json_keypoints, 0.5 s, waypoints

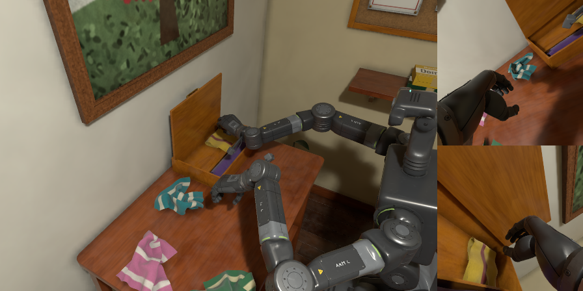R 788 -179 125, 52 -50 -69, 77 -8 63, 15, tips 15 32 124, 21 62 125, 4 62 125, -13 62 122, -28 64 109. L 559 221 162, 9 0 -100, -100 0 -9, 37, tips 15 -21 124, 21 -73 125, 4 -73 125, -13 -73 122, -27 -75 109. Camera 237 894 982, 37 -69 -62, -88 -47 0
{"right": {"points": [725.3, -119.5, 208.6, 774.4, -178.1, 114.5, 801.0, -180.9, 136.5], "thumb": [14.9, 32.2, 124.4], "index": [20.9, 61.7, 125.3], "middle": [4.2, 62.0, 124.9], "ring": [-12.8, 62.0, 121.9], "little": [-28.0, 63.8, 109.1]}, "left": {"points": [548.0, 220.8, 281.3, 531.0, 220.8, 159.1, 587.4, 221.0, 164.4], "thumb": [15.3, -21.0, 124.1], "index": [20.9, -72.7, 124.9], "middle": [3.8, -72.6, 125.1], "ring": [-12.5, -73.4, 121.8], "little": [-27.5, -75.1, 109.1]}}

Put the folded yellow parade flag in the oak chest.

{"right": {"points": [727.0, -79.1, 175.2, 771.4, -165.1, 102.2, 794.4, -168.0, 127.9], "thumb": [14.8, 32.3, 124.4], "index": [20.9, 61.9, 124.5], "middle": [4.3, 62.4, 124.9], "ring": [-12.8, 61.7, 122.0], "little": [-27.9, 63.2, 109.1]}, "left": {"points": [548.1, 221.3, 281.2, 531.2, 221.3, 159.1, 587.5, 221.5, 164.4], "thumb": [15.4, -21.3, 124.1], "index": [20.9, -72.8, 124.9], "middle": [3.9, -72.2, 125.0], "ring": [-12.5, -73.5, 121.8], "little": [-27.4, -74.8, 109.1]}}
